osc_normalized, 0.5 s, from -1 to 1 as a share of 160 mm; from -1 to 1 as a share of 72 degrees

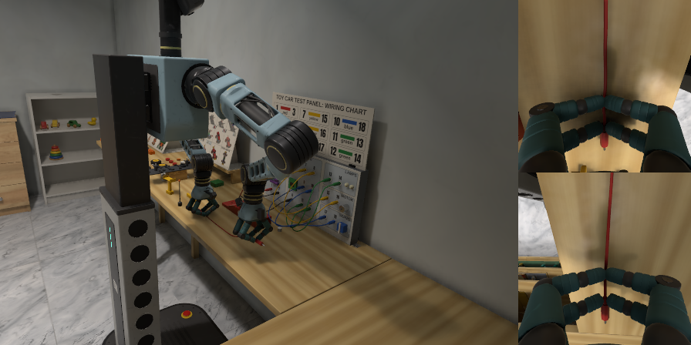R 192 -260 47, -5 -10 -99, 100 -1 -5, 0, tips 19 -6 110, 19 8 110, -19 10 108, -19 -9 108. L 197 79 -4, 0 -3 -100, -100 -3 0, 0, tips 19 6 109, 19 -7 110, -19 -9 109, -19 9 109. Base. Camera -374 -1023 593, 57 76 -31, 80 -59 5

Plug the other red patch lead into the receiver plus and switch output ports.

[0.073, 0.159, 0.293, 0.024, 0.124, 0.098, 1.00, 0.000, 0.000, 0.000, 0.000, 0.000, 0.000, 0.000, 0.000, 0.000, 0.000, 0.000, 0.000, 0.080, 0.014, 0.499, 0.003, 0.001, -0.112, 1.00, 0.000, 0.000, 0.000, 0.000, -0.005, 0.008, 0.000, -0.006, 0.005, 0.000, 0.009, 0.004, 0.000, 0.000, 0.000]
